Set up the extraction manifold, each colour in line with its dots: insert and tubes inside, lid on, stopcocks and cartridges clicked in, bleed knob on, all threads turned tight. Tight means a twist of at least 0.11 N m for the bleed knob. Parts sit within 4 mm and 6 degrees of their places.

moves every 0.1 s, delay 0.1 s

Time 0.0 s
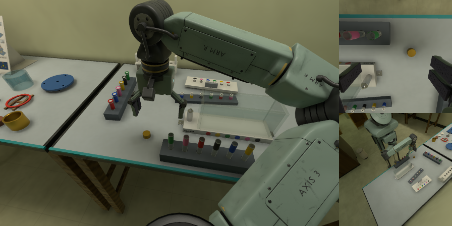C543 R491580334500600500401500516120e570542296 E510543

hold
R500497500
R500490500e500491500
R500483500e500483500
R500480500e501479500
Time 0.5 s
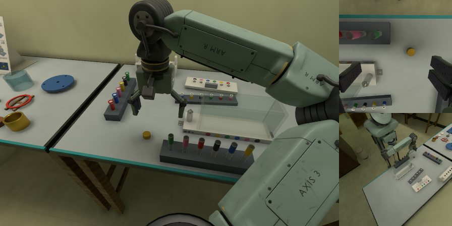C543 R491579334500600500401500516120e569543296 E510543

R500485500e501483500
R500492500
hold
hold
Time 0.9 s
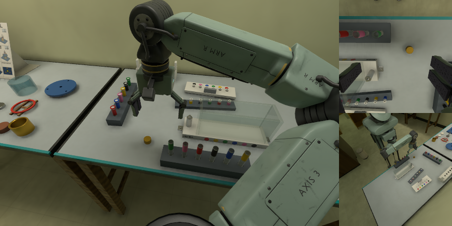C543 R491580334500600500401500516120e570542296 E510543

hold
hold
R499499505500507500460
R499498510500514500460
R498497514500521500460
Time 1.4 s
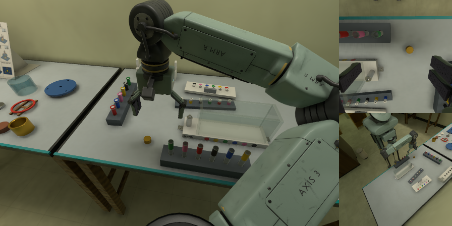C543 R491580335500600500402500520119e569541296 E510543

R498497516500525500460
R498497519500528500460e491492505
R498497519500529500460e492499510
R497497520501529500460e491496508
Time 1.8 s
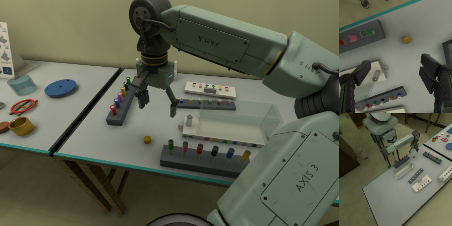C543 R490578341500600499414500551088e566537297 E510543

R497497518501528500461e492499509
R498496515501523500500e494504510
R499498512500518500500e495504508
R500499507500511500500
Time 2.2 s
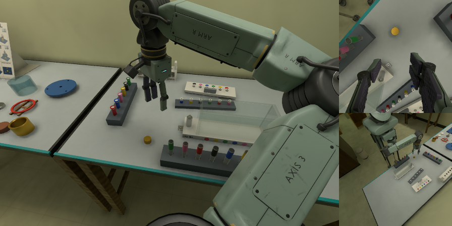C543 R489577349500600500440500580052e563537301 E510543

hold
hold
R500500500
hold
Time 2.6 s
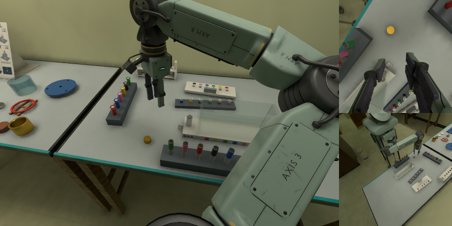C543 R489577350500600500448500585040e562537301 E510543

B501503497
B503508491
B506514484
B509520478
B511525472
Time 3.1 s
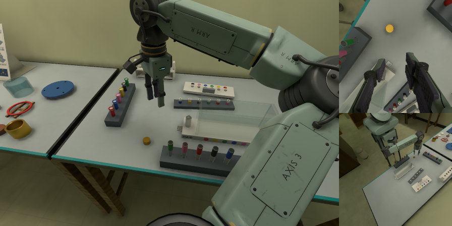C543 R489576350500600500448500585040e562537302 E510543

B513530466
B515534461
B517538457
B519541454
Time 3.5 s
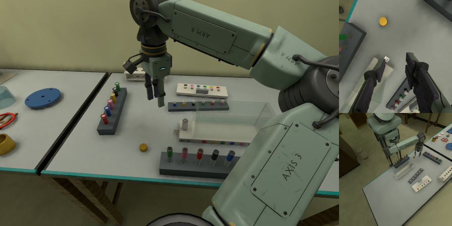C543 R489576350500600500448500585040e562537302 E510543

B520541453
B521543450
B520542451
R500500500 B519543451
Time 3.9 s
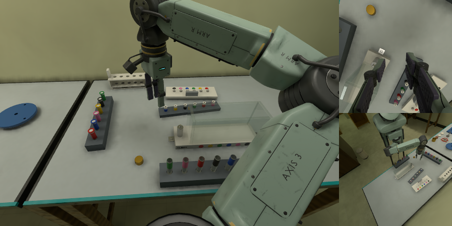C543 R489577350500600500448500585040e562537301 E510543

B519542452
B518539456
B517536459
B515533463
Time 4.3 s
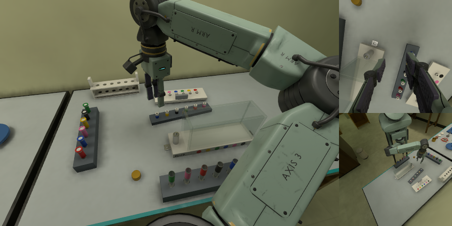C543 R489577350500600500448500585040e562537301 E510543

B512528469
B510523473
B508517480
B506512485
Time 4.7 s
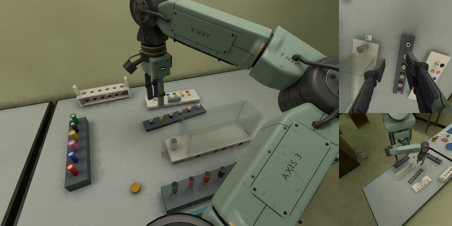C543 R489577350500600500448500585040e562537302 E510543

B503506493
hold
hold
hold
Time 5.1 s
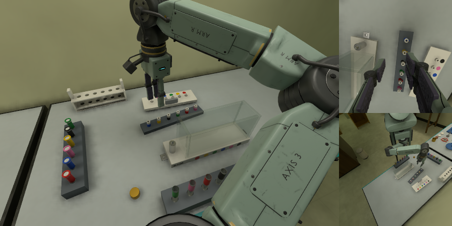C543 R489577350500600500448500585040e562537301 E510543

hold
R497500504500507500500
R493500508500515500500
R489500512500522500500e489502513
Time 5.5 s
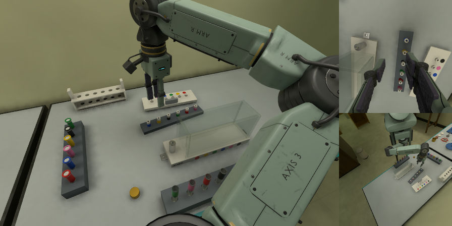C543 R489577351500600500451500587040e561536302 E510543

R486500515500528500500e487503515
R484500517500532500500e484503517
R482500519500536500500e481501517
R481500521500540500500e478497516
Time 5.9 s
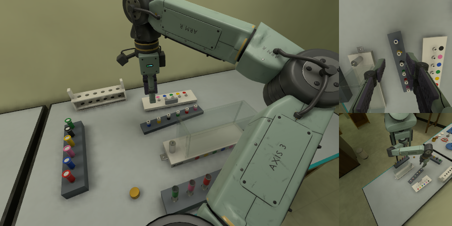C543 R483577357500600500486500599040e556537307 E510543

R479501523501543500500e477501518
R479500523501544500500e475500517
R478500524501546500500e473498515
R477500526501548500500e471502517
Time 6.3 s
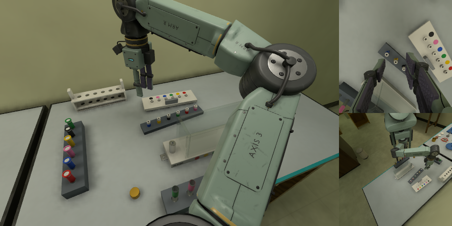C543 R475577366500600499544500590040e546537315 E510543

R476500526501549500500e470502517
R476501526500549500500
R476500526501550500500
R476500525501549500500e466499511
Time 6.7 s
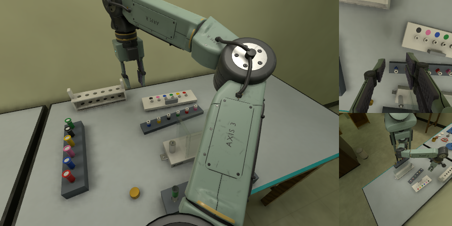C543 R465577376500600499591500541040e533537321 E510543

R477501525501548500500e467507513
R477502526501549500500e464508513
R478502525501547500500
R478501523501546500500
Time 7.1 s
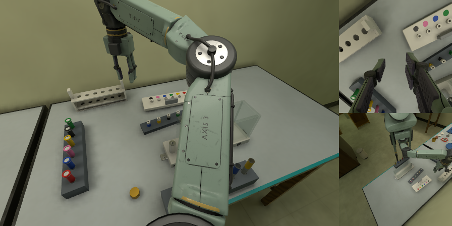C543 R455577387500600499596500472040e518538326 E510543

R479501522501544500500
R480503522501542500500
R482503520501538500500
R483504518501536500500
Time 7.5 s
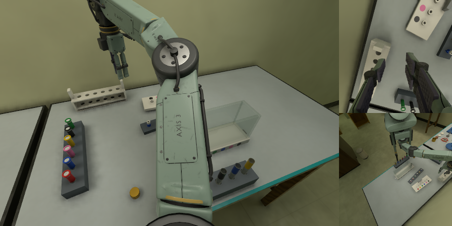C543 R447578396500600499561499421040e501540328 E510543

R485504516501531500500
R488504513500525500500
R490504510500519500500
R495503505501511500500
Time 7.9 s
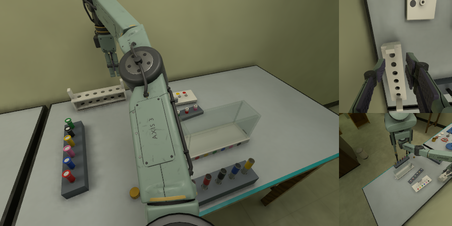C543 R440580403500600499517499401040e479546327 E510543

hold
R501499501
hold
hold
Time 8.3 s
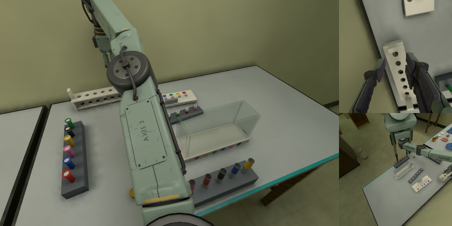C543 R439580404500600500510500401040e479546327 E510543

R501509502
R501518504
R501523505
R500522504500501500500
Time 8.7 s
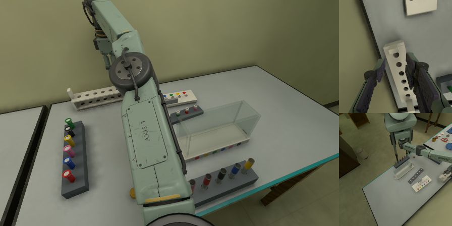C543 R439584405500600500511500401040e481547328 E510543

R500520502
R500518501
R500517501
R500516500499500500472
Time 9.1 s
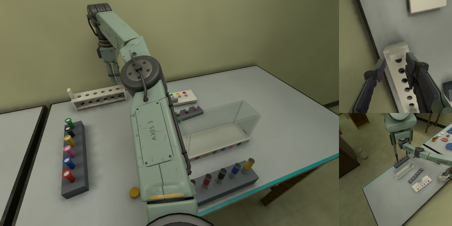C543 R439592406500600500510500400040e485550330 E510543

R500511500
R500505500
R500502500
hold
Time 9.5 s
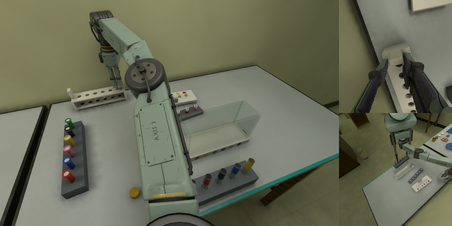C543 R439597406500600499510499400025e487552331 E510543

R500501500
hold
R500500500
R499493500
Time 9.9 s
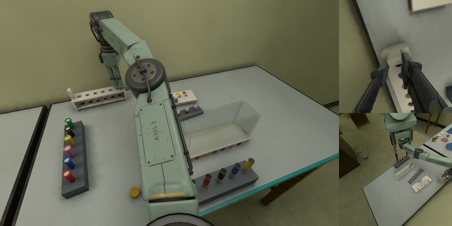C543 R439597406500600499510499400023e487552331 E510543

R499485499
R500478498
R505475496
R512475493
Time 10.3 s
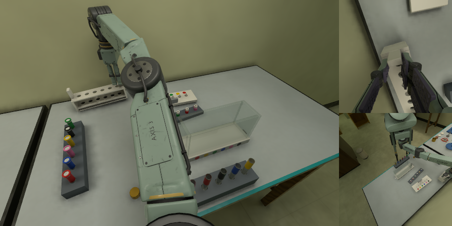C543 R439591405500600500510500400023e484549330 E510543

R520475490500501501500
R527477486
R533478483499501501500
R539479481499501501500
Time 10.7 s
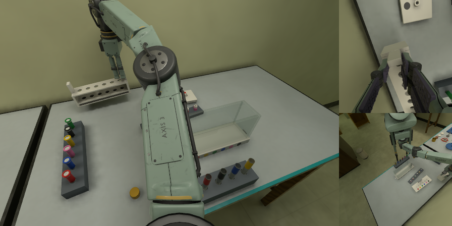C543 R446582402500600500509500400023e496543329 E510543

R543480480
R549481478499501501500
R550482477499501502500e554491484
R553482476e555495481
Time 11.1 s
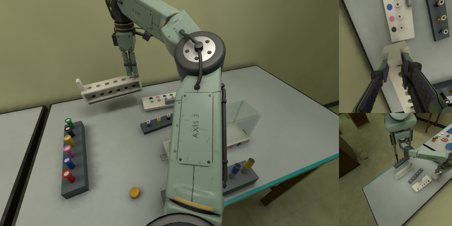C543 R463574394500600500508500400023e518535324 E510543

R554482475498501502500
R556483474e550499476
R557483473499501501500e549503475
R557485474499501501500
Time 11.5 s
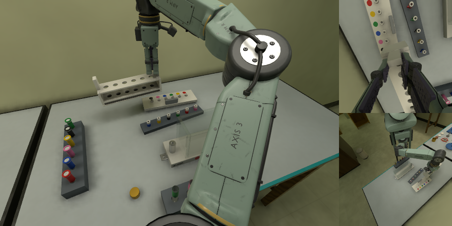C543 R486567384498600500507500400023e540533315 E510543

R558485473
R558486473498501502500
R558487473
R557489474
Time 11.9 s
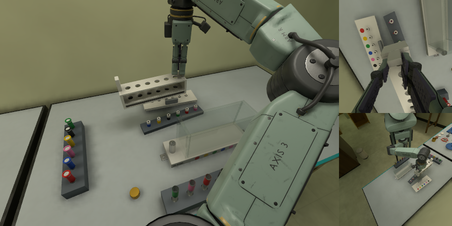C543 R509561373497600499506500400023e557532303 E510543

R555490474499500502500
R554491474e526507468
R551492475e521503468
R548495477e517500468
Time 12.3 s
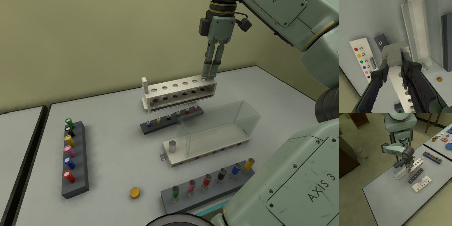C543 R532557362495600499506499400023e570533288 E510543

R546496477499500501500
R542499479
R536500482
R529502485500499501500
